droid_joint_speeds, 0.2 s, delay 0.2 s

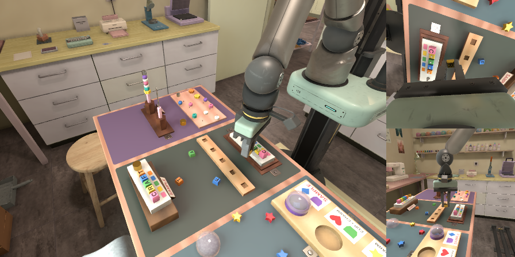R joints -5 37 12 105 -11 39 -87, 535 132 67, 0 1 -100, 94 35 1, 17. Torso joints 490. Camera 859 415 495, -36 -67 -65, -87 49 -2

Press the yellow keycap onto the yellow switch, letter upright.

[-0.17, -0.14, -0.18, 0.29, 0.11, -0.15, 0.58, 1.00, 0.000]
